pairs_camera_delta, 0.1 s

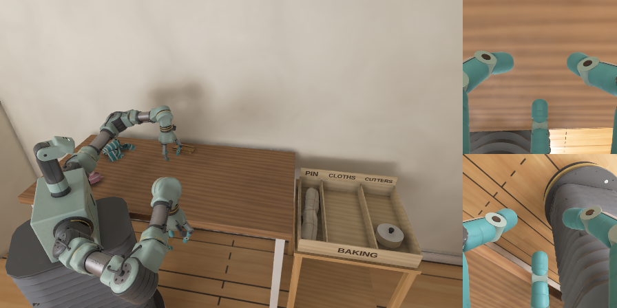R -200 310 1058, 1 83 55, -100 4 -5, 49, tips 0 -32 146, 28 16 147, -28 16 146. L -329 3 1585, 2 83 55, 96 -17 21, 57, tips 0 37 147, 31 -18 147, -31 -18 147. Base. Camera 1880, -2 -83 -55

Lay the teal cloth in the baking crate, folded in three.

R: position x=-1 y=+0 z=+0 thumb thumb_x=+0 thumb_y=+0 thumb_z=+0 index index_x=+0 index_y=+0 index_z=+0 middle middle_x=+0 middle_y=+0 middle_z=+0 | L: position x=-44 y=-18 z=+41 rotation rx=+0.1 ry=+2.9 rz=+2.0 grip=+1 thumb thumb_x=+0 thumb_y=+0 thumb_z=+0 index index_x=+0 index_y=+0 index_z=+0 middle middle_x=+0 middle_y=+0 middle_z=+0 | base forward=+0 left=+0 turn_left=+0.0
